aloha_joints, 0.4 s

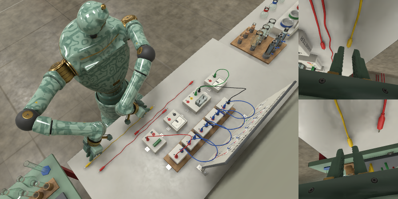R joints 129 53 -137 115 -141 108 -64, 473 -412 837, 1 -57 -82, 100 -1 1, 18. L joints 117 -18 -124 72 -110 117 -50, 474 -2 833, 2 59 -80, -100 3 0, 18. Torso joints 208. Base. Camera 968 -283 1854, -44 28 -85, 68 73 -11
[2.050, -0.322, -2.164, 1.250, -1.921, 2.047, -0.879, 0.17, 2.258, 0.925, -2.398, 1.999, -2.462, 1.889, -1.114, 0.17, 0.208, 0.000, 0.000, 0.000]

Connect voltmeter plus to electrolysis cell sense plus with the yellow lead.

[2.048, -0.315, -2.165, 1.255, -1.923, 2.041, -0.875, 0.17, 2.260, 0.927, -2.399, 2.000, -2.463, 1.889, -1.115, 0.17, 0.208, 0.000, 0.000, 0.000]
